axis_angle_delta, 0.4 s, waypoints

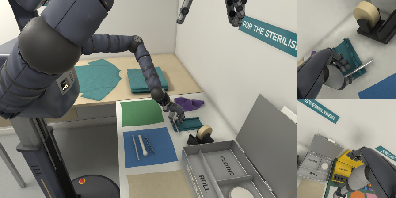R 596 -188 1512, 0 0 -100, 100 0 0, 96, tips 15 -12 123, 21 106 124, 4 106 125, -13 107 122, -28 104 102. L 588 189 882, 0 0 -100, -97 -23 0, 17, tips 15 -31 124, 21 -63 125, 4 -62 125, -12 -62 122, -28 -65 109. Base. Camera 496 -663 1611, -6 83 -56, 100 6 -1

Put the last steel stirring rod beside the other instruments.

right position: 0.0 0.0 0.0; thumb: 0.0 0.0 0.0
left position: 0.0 0.0 -1.0; rotation: 0.34 -0.88 0.33 0.2; gripper: 1.7; thumb: 0.0 0.0 0.1; index: 0.0 -0.1 0.0; middle: 0.0 -0.1 0.0; ring: 0.0 0.0 -0.1; little: 0.0 0.0 0.0
base: 0.0 0.0 0.0
